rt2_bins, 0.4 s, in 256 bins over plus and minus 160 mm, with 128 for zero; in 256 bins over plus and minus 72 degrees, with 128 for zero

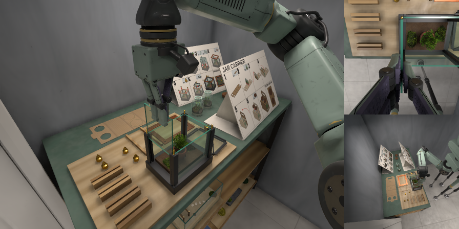R 571 114 246, 0 1 -100, 5 -100 -1, 2. Base. Camera 312 295 444, 66 -53 -53, -63 -77 -1

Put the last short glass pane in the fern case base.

0 128 128 84 128 128 128 255 128 128 128
